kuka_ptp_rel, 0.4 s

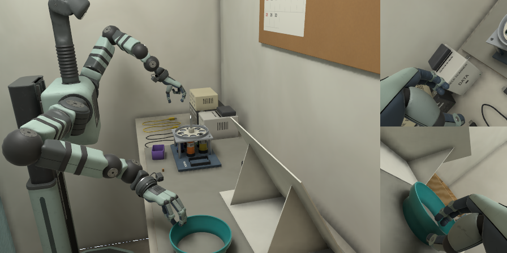R joints 67 109 84 131 6 69 -63, 365 -549 63, 31 -40 -86, 53 -69 50, 22, tips 13 21 104, 20 55 106, 6 57 105, -9 34 55. L joints 152 38 46 126 57 0 -10, 469 189 196, 1 1 -100, -100 0 -1, 45, tips 12 -10 105, 20 -68 105, 6 -68 105, -9 -34 55. Torso joints 711. Base. Camera 288 -1310 620, 15 93 -35, 98 -18 -5

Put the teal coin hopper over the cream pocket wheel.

R: PTP_REL {A1 -3.09, A2 -1.64, A3 -0.90, A4 -2.00, A5 -7.59, A6 -0.49, A7 -4.19}
R: GRIP(18.1)
R: SET_thumb({thumb_x 0.2, thumb_y 3.2, thumb_z -0.4})
R: SET_index({index_x 0.0, index_y -2.5, index_z -0.5})
R: SET_middle({middle_x 0.0, middle_y -1.4, middle_z -0.5})
L: GRIP(45.1)
